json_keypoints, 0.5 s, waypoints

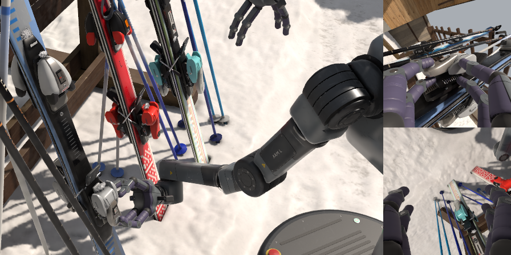R 648 5 750, 0 0 -100, 0 100 0, 151, tips 22 -87 176, 22 87 176, -22 87 176, -22 -87 176. L 405 587 454, -33 82 47, 62 -18 76, 50, tips 22 32 176, 22 -36 175, -22 -34 177, -22 32 177. Camera -577 970 1630, 65 -40 -64, -47 -88 8
{"right": {"points": [648.3, 5.0, 869.6, 648.2, -80.7, 749.7, 648.1, 90.6, 749.5], "thumb": [22.1, -87.4, 176.0], "index": [22.1, 87.2, 176.1], "middle": [-22.1, 87.2, 176.1], "ring": [-22.1, -87.2, 176.1]}, "left": {"points": [444.3, 488.0, 398.6, 426.3, 580.2, 481.0, 383.0, 592.9, 427.8], "thumb": [22.1, 32.5, 176.0], "index": [22.1, -36.4, 175.4], "middle": [-22.1, -33.8, 176.5], "ring": [-22.1, 31.5, 177.1]}}

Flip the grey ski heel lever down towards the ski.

{"right": {"points": [647.6, 5.5, 869.7, 647.7, -80.2, 749.7, 647.4, 91.1, 749.7]}, "left": {"points": [446.4, 491.0, 400.9, 422.8, 583.6, 479.5, 387.7, 595.2, 432.4], "thumb": [22.0, 26.4, 175.0], "index": [22.1, -30.1, 174.6], "middle": [-22.1, -24.0, 174.2], "ring": [-22.1, 20.6, 174.0]}}
